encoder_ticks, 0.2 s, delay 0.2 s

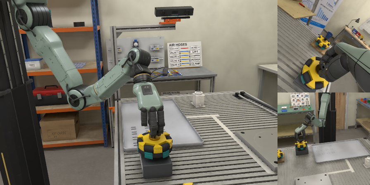R joints 18 27 102 -29 -103 40, 623 -262 152, 1 1 -100, 33 -94 -1, 15, tips 18 39 148, 31 73 150, 7 73 149, -13 50 68. Torso joints 731. Base. Camera 687 -980 517, -15 94 -30, 99 14 -4
2250,2352,3208,1718,881,2504,15,18,39,148,31,73,150,7,73,149,-13,50,68,731,0,0,2048

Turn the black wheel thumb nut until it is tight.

2209,2423,3079,1589,765,2775,0,22,56,143,29,64,147,7,65,146,-13,51,67,731,0,0,2048
